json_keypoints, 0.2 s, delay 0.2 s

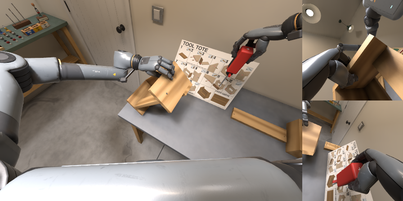R 500 -385 357, 0 0 -100, 92 39 0, 35, tips 7 20 122, 26 71 125, 6 72 124, -14 43 57. L 468 -93 289, -17 -81 -56, 39 47 -79, 9, tips 17 -33 123, 25 -59 125, 6 -59 124, -14 -59 120. Base. Head -2 58. Camera 120 -4 655, 53 -2 -85, -4 -100 0
{"right": {"points": [500.5, -384.8, 476.7, 474.9, -395.5, 356.7, 525.3, -373.9, 356.6], "thumb": [7.2, 20.1, 122.2], "index": [25.7, 71.2, 124.6], "middle": [5.6, 71.7, 124.1], "ring": [-13.6, 43.1, 56.5]}, "left": {"points": [487.6, 4.1, 356.7, 473.4, -86.4, 277.8, 462.1, -100.1, 301.1], "thumb": [16.6, -33.4, 123.3], "index": [24.6, -59.3, 124.9], "middle": [5.6, -59.2, 124.3], "ring": [-13.7, -58.9, 119.7]}, "base": [0.0, 0.0, 0.000], "head": [-0.043, 1.008]}

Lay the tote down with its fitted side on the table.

{"right": {"points": [499.7, -384.1, 477.6, 480.8, -392.0, 357.7, 517.9, -376.1, 357.6], "thumb": [16.8, 61.3, 108.0], "index": [23.9, 48.5, 117.3], "middle": [5.6, 50.8, 115.1], "ring": [-13.5, 42.8, 56.8]}, "left": {"points": [434.4, -59.7, 353.1, 430.5, -137.1, 260.9, 420.5, -149.0, 273.5], "thumb": [23.4, -75.2, 99.8], "index": [22.6, -35.3, 113.0], "middle": [5.6, -48.9, 119.1], "ring": [-13.7, -56.9, 119.7]}, "base": [-0.1, 0.0, 0.000]}
